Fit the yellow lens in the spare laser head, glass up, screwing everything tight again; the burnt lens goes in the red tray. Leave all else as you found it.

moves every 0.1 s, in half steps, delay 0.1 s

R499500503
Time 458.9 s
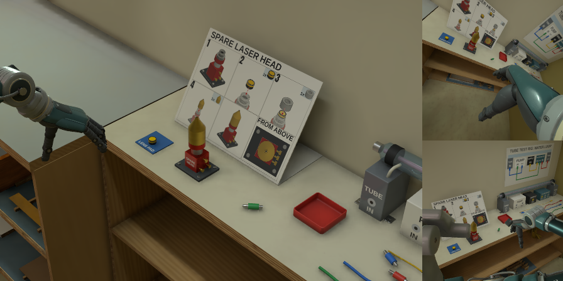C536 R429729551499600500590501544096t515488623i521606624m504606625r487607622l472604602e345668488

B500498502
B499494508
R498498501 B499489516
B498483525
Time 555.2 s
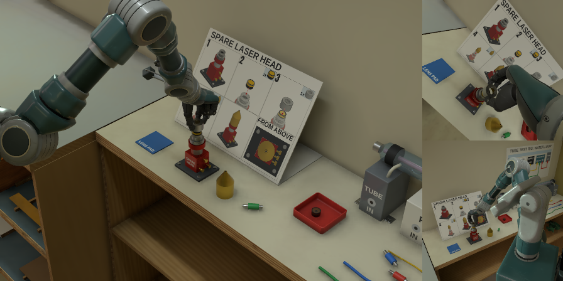C536 R495766630500600500551500586027t515526624i524568625m505568625r490543556l478542551e467652560

R499512498t502530489i497482494m501484494
R499518498
R497520499
R497518499
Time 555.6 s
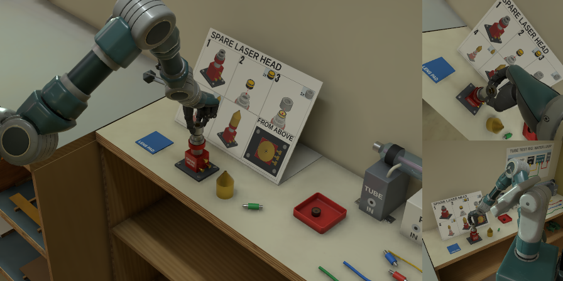C536 R495769630500600500551500586027t514526624i524568625m507568625r490543556l478542551e469654560

hold
R497504499499508498500
R498502501502546499500t504532488m499485494e487500527
R498502501502586499500e491508532
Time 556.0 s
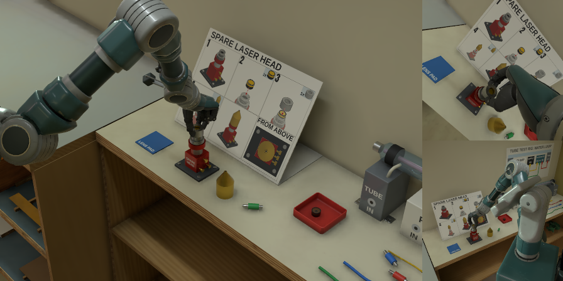C536 R495771630500600500556500583027t513525624i524567625m507568625r490543556l478542551e471656561

R500502500500604500500e513528523
R499502496499602503500t505525492i498488497m499488496e535548512
R498502494499566503500t502509498i499496499m500496499e535544501
R498502494498528501500t501499500i500501500m500501500e524530495
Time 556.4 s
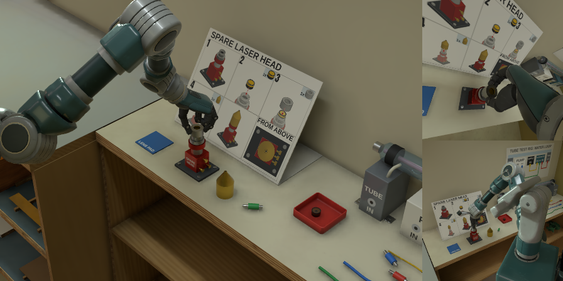C536 R495771630500600500596500529028t513525624i524567625m507568625r490543556l478542551e472660565

Rt500499500i500501500e517520493
R496502495500496500500t500499500i500502500m500502500e523522482
R497500497500456500500t500498500i500502500m500502500e545534439
R499498498500414500500t500494500i500505500m500505500r500499502l500499501e546528410
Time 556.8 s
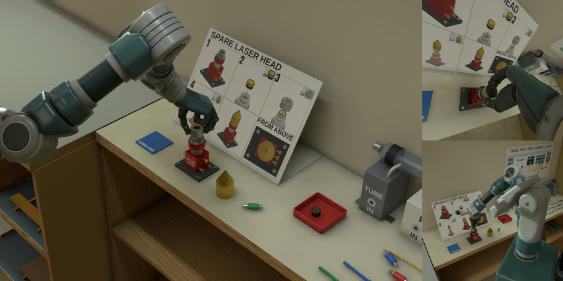C536 R495771630500600499596500528032t513523624i524570625m507571625r490543556l478542551e477665563

R500498496502392499500t501493500i500508500m500508500r500497503l501497503e529510415
R497498497501388497500t502495500i500506500m499505500r500498506l500499504
R494498500501398497500t502498500i500502500m499502500r500499504l501498504
R497496503502410499500t501500500r500500503l501499506
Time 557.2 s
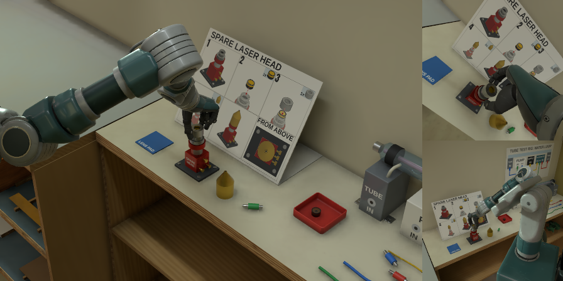C536 R495771629500600499551501586046t514517624i524577625m507578625r490540560l478540554e483667548

R500494504502412499500m500499500r500500502l501499504e443450583
R500492504504402499500r500500502l500500503e469488568
R496500495498392501500r500500502e512530530
R501500491497388499500r500500502l500500501e534556514
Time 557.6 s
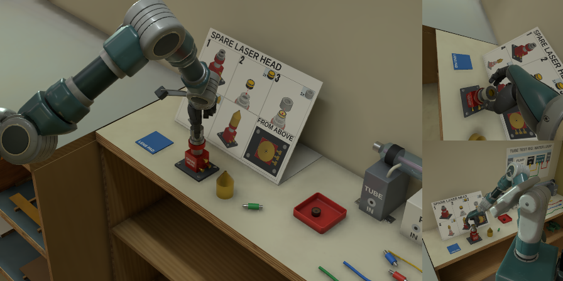C536 R494771631500600501475499597045t515517624i524576625m506577625r490540564l478539559e476662560

R501500493497388499500r500500502e531564529
R499498498500388500500r500500502e526572539
R496498501500388500500
R499500498499388498500
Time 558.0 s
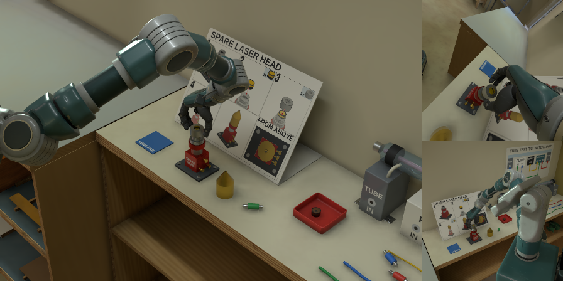C536 R495771630500600500418500557045t515517624i524576625m506577625r490540566l478539559e480671564

R496498500500386500500e491570575
R496498500500386500500
R496498500500402500500t500504500i500496500m500496500
R494498500500442500500t500509500i500490500m500490500
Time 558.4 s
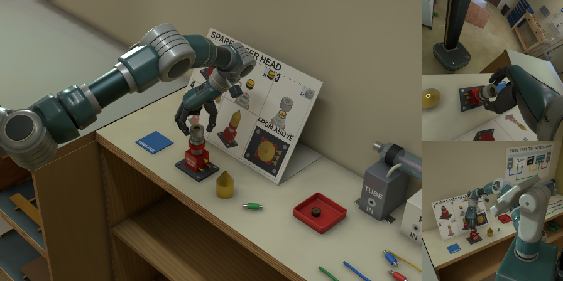C536 R495771630500600501402500480044t515517624i524576625m506576625r490540566l478539559e479683578

Rt500512500i500488500m500488500
Rt500510500i500495500m500494500
R499500498500516500500t500501500m500499499
R499500498500556500500t502516495i498491497m500492496r500500498l500500499e529500458
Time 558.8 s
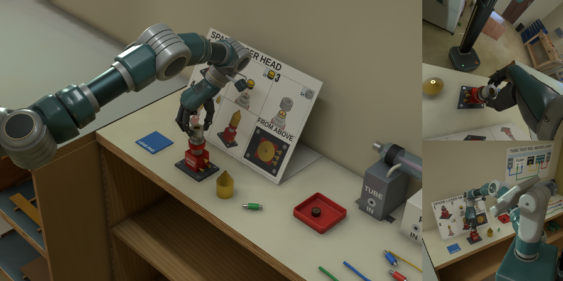C536 R495771630500600501406500465030t515524625i524569626m506569626r490540566l478539559e476686583

R499500496500594500500t504530489i497483495m499484493r500500497l501500497
R499498496500610500500t505538484i497479493m499480491
R497496497500614500500t505536485r500500497
R497496497502614499500t506537484i497478492m499479491r500500497l501501497
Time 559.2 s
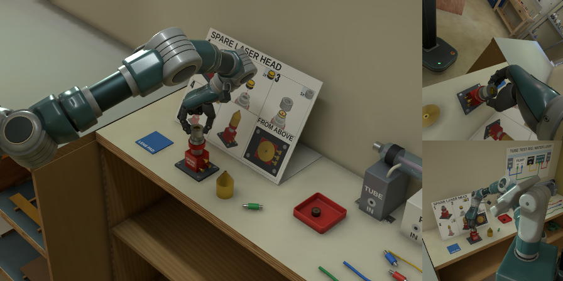C536 R495771630500600500404500529027t514526624i524568625m506568625r490540563l479539557e482681570

R497496497503614501500
R496496500503614501500i496478493r500500497
R496496500500614500500t506535485i496479493m500481492r500500497l500500498
R497496499500614500500t505534486i497480494m501482493l500500498
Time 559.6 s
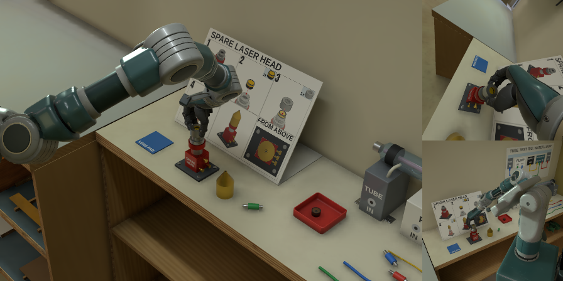C536 R495771630500600500456500590026t514526624i524568625m505567625r490540560l479540554e483671554

R497496499502612499500t505533487i497481494m501483493r500501498
R497496499502612499500t504532488i498482494m500484494l500501499
R497496499500614500500t504530489i497483495m499484494r499501499l500501499e461466543
R496496501500614500500t504529490i498484495m499485494r499501499e477488539
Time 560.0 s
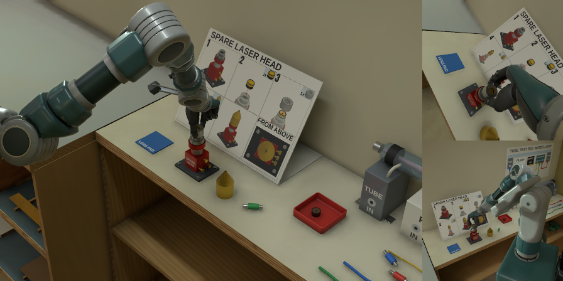C536 R495771630500600500534500594027t515525624i524567626m506567625r491541558l479540552e476660555

R497498499500612500500t504528490l500501499e505518524
R497498499500612500500t504528491i498486496m500487495r500501499e528548517
R495498498498600501500t504527491r500501499e535558518
R495498498498560501500r500502499
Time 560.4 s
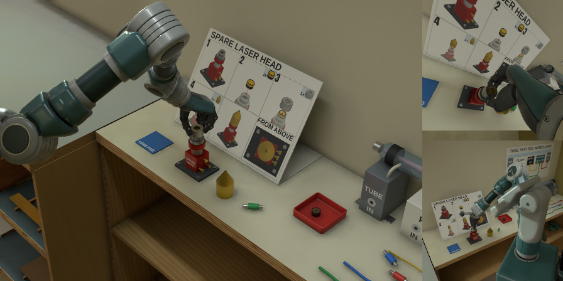C536 R495771630500600500592500540027t514525624i525567626m506567625r490542557l478542551e476662560

R495498498
Rt504528491i497485495
Rt504529490i497484495m499485494
Rt503520495i498489497m500490497e507510495
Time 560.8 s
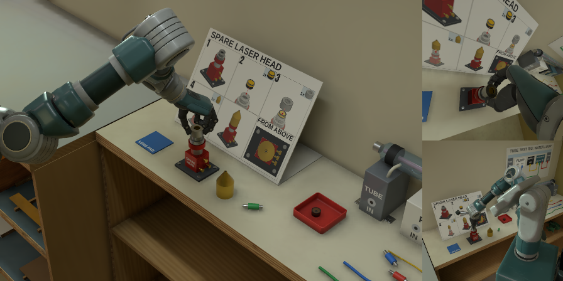C536 R495771630500600500597500524027t515525624i524568626m506567625r490543556l478542551e478666562

R496498500500500500500t500505499i500497499m500498499e510514494
R497498497500502500500t500499500i500501500m500501500e513516490
Rt500499500i500501500m500501500e513516490
R497498499500488500500t500498500i500501500m500501500
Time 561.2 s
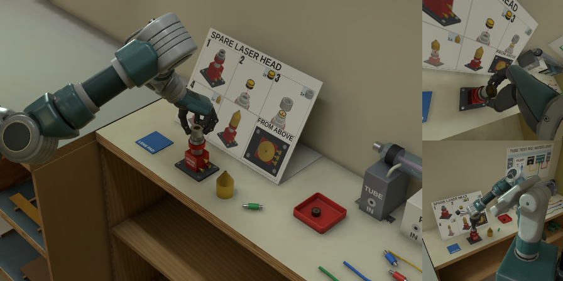C536 R495771630500600500597500523031t515523624i525570626m506569626r490543556l478542551e480668561

R497498499500446500500t500498500i500502500m500502500
R497498499500408500500t500494500i500507500m500507500r500499502l500499501
R499498496500388500500t500494500i499507499m500508499r500500504l501497503e521508418
R499498498501390497500t500496500i499504499m500506499r500499504l501498505e500484452
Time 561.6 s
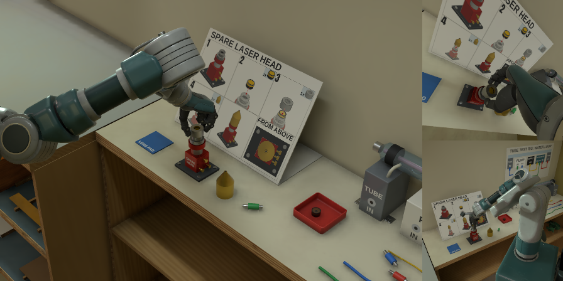C536 R495771630499600499578501563039t515520624i525574626m506574626r490542557l478541552e484671551

R498498501501408497500m500501500r500497504
R496498501502424499500m500499500r500498504l500500502
R499496503502430499500r500499504l500500502e429432597
R500494504504418499500r500501503e444464596
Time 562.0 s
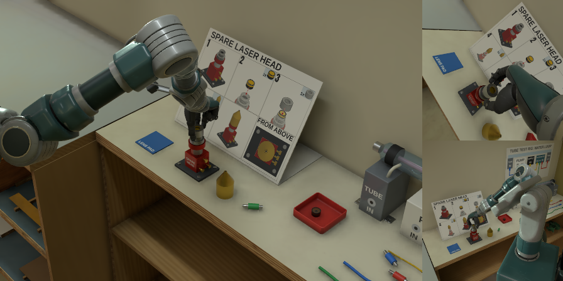C536 R495771630500600500525500597044t515517624i524576625m506577625r490540562l479539556e480664550

R495498498500400500500r500500502l500500502e488512556
R496500495498390501500r500500502l500500502e531550513
R499500492498388501500e548570500
R501500493498388501500e537574522
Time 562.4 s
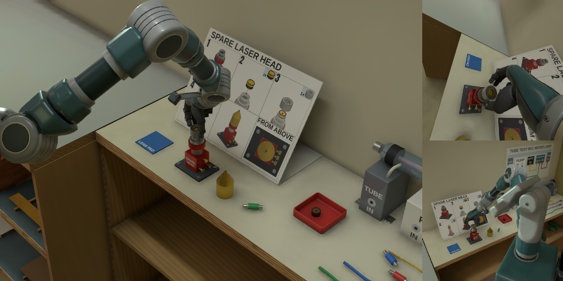C536 R495771631501600500455500589044t515517624i524576625m506576625r490540565l478539558e476662562

R499500496500388500500l501500501
R494498502500388500500e512576558
R496498501500388500500
R499498498500388500500
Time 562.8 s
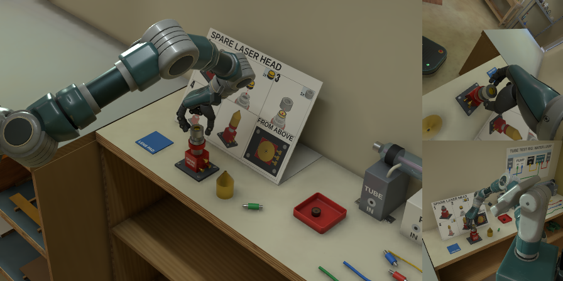C536 R495771631500600500404500528044t515517624i524576625m506576625r490540566l479539559e480676569

R497500497500390500500t500502500i500499500m500498500
R493498499500424500500t500507500i500494500m500493500
R494498500500468500500t500512500i500489500m500488500
Rt500511500i500489500m500489500
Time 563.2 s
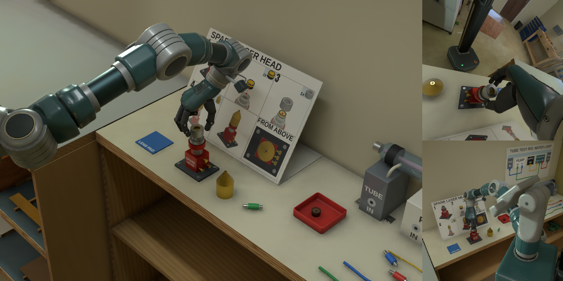C536 R495771631500600500406500465037t515521624i524573625m506572625r490540566l479539560e476685583

R499500496500504500500t501506499i499498500m500497499
R499500496500538500500t503521493i498492497m500491495r500500497l500500498e521504472
R499500498500580500500t504535486i498485495m499485492
R499498496500606500500t505538484i498482494m499483492r500500497l501500497
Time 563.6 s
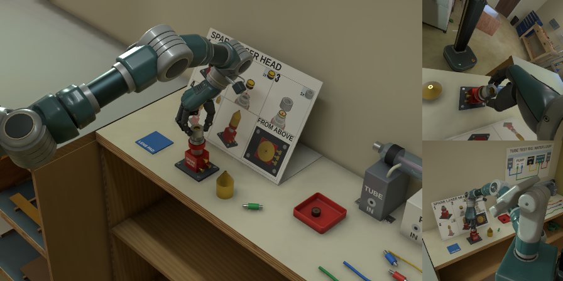C536 R495771630500600500402500482028t515525624i523569625m506569625r490541565l479539559e477685581

R497496497500614500500t505537484i498480494m499480492r500500497l501500497
R495496498503614501500r500500497
R495496498503614501500i497480494r500500497l500500498
R495496498503614501500r500500497l500500498
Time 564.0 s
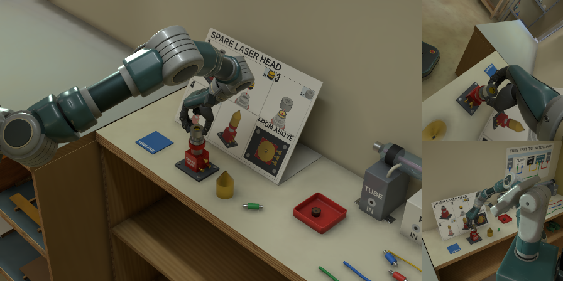C536 R495771630500600500425500566027t514527624i524569625m505568625r490540561l479539555e483674559

R496498500500614500500
R496496500500614500500r500501497l500501498
R496496500500614500500
R496496501502612499500t505536485i498481494m501482493l500501498
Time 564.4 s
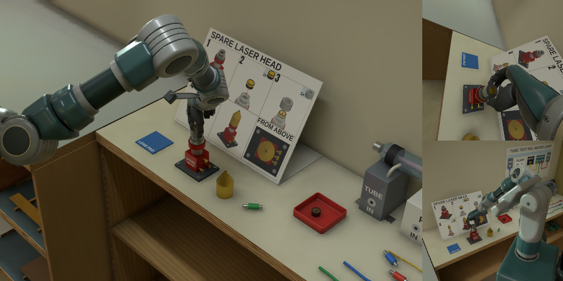C536 R495771630500600500487500599027t514526624i524569625m505568625r490541558l479540553e481665553

R498496501502612499500
R498496501502614499500t505535486i498483495m500483493r499501499l500501499e475484536
R498498501500614500500t506533487i497484495m499483493e501512523
R498498501498614501500t506532488i497485496m499484494e527542515
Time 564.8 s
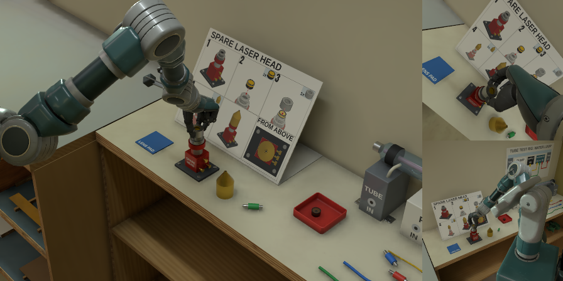C536 R495771630500600501563500578027t513526624i525568625m506568625r490542557l478541551e474658558

R497498499498610501500t505527491i497488496m500487495r500501499e537562517
R497498497498576501500t502512497i499495499m500494498e528552517
R497498497499534498500t499500500i501500500m500501500r500499500
R497498499499510498500t499499500i501500500r500499501
